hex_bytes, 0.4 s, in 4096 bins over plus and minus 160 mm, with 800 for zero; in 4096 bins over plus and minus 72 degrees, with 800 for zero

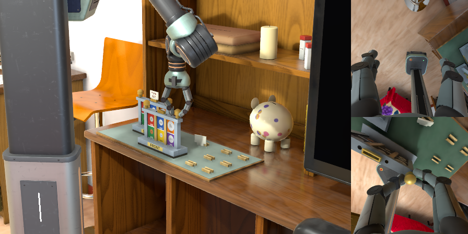R 5 568 1942, 0 100 0, 96 0 -28, 16, tips 0 -17 145, 12 15 146, -12 16 146. L -498 457 2286, 0 100 0, 100 0 -7, 126, tips 0 75 145, 12 -74 147, -12 -74 147. Base. Camera 741, 0 29 96, 100 0 0

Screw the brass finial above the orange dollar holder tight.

8087FB8027FE7FCCC1E0980078382780086381D80086381A800800800800800800000800800800800800800800800800800800800
